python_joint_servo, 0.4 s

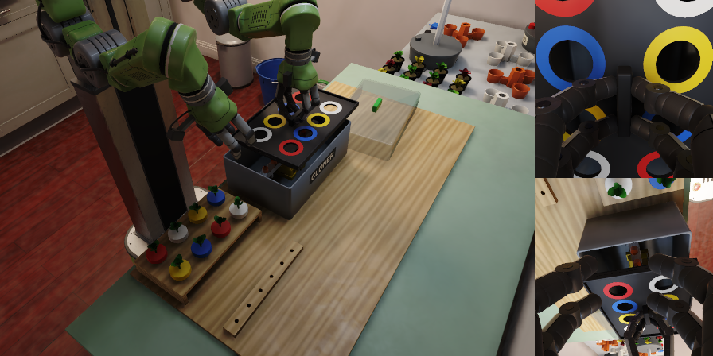R joints 11 -15 89 45 133 161 -60, 505 -186 260, 7 37 -93, -98 19 0, 40, tips 18 -28 146, 18 28 146, -18 28 147, -18 -28 147. L joints -18 -6 70 50 118 150 -45, 503 58 176, 0 -1 -100, 100 -2 0, 5, tips 19 11 146, 18 -11 146, -18 -10 146, -18 11 146. Torso joints 811. Base. Camera 934 -642 774, -43 56 -71, 82 58 -3
right.servo_j([0.196, -0.254, 1.558, 0.786, 2.320, 2.818, -1.048])
right.gripper.move(0.040)
right.move_thumb(0.018, -0.028, 0.146)
right.move_index(0.018, 0.028, 0.146)
right.move_middle(-0.018, 0.028, 0.147)
right.move_ring(-0.018, -0.028, 0.147)
left.servo_j([-0.317, -0.110, 1.226, 0.870, 2.068, 2.620, -0.781])
left.gripper.move(0.005)
left.move_thumb(0.019, 0.011, 0.146)
left.move_index(0.018, -0.011, 0.146)
left.move_middle(-0.018, -0.010, 0.146)
left.move_ring(-0.018, 0.011, 0.146)
torso.move(0.811)
base.move(0.000, 0.000, 0.000)

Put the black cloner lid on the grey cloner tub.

right.servo_j([0.165, -0.291, 1.428, 1.025, 2.249, 2.771, -0.715])
right.move_thumb(0.018, -0.029, 0.146)
right.move_index(0.018, 0.029, 0.146)
left.servo_j([-0.391, -0.033, 1.149, 0.867, 2.084, 2.603, -0.692])
left.gripper.move(0.000)
left.move_thumb(0.018, -0.015, 0.131)
left.move_index(0.018, 0.025, 0.122)
left.move_middle(-0.018, 0.026, 0.121)
left.move_ring(-0.018, -0.024, 0.123)
